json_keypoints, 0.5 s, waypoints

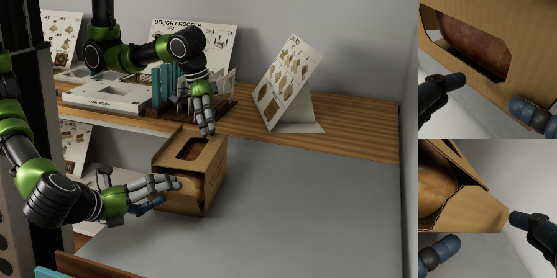R 454 -178 99, 70 71 0, 41 -41 81, 54, tips 0 -32 130, 12 29 147, -12 47 147. L 453 69 136, 44 -52 -73, -9 79 -61, 48, tips 0 27 127, 12 -30 146, -12 -47 146. Base. Camera 797 -861 548, -32 86 -40, 93 36 2
{"right": {"points": [369.5, -263.5, 98.9, 438.7, -163.1, 69.3, 469.2, -193.5, 129.3], "thumb": [0.0, -32.5, 129.7], "index": [11.5, 29.5, 147.0], "middle": [-11.5, 47.5, 146.7]}, "left": {"points": [400.0, 131.1, 224.2, 450.0, 95.4, 115.7, 455.8, 42.0, 157.2], "thumb": [0.0, 26.5, 126.6], "index": [11.5, -29.5, 146.3], "middle": [-11.5, -47.4, 146.3]}, "base": [0.0, 0.0, 0.000]}

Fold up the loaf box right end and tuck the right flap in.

{"right": {"points": [376.4, -240.1, 113.9, 434.9, -145.9, 54.9, 470.6, -157.1, 118.9], "thumb": [0.0, -32.8, 129.8], "index": [11.5, 28.8, 146.8], "middle": [-11.5, 47.1, 146.7]}, "left": {"points": [400.0, 130.5, 219.0, 449.3, 96.0, 108.8, 455.9, 38.3, 154.6], "thumb": [0.0, 32.6, 129.2], "index": [11.5, -29.6, 146.2], "middle": [-11.5, -47.9, 146.2]}, "base": [-0.1, 0.0, 0.000]}
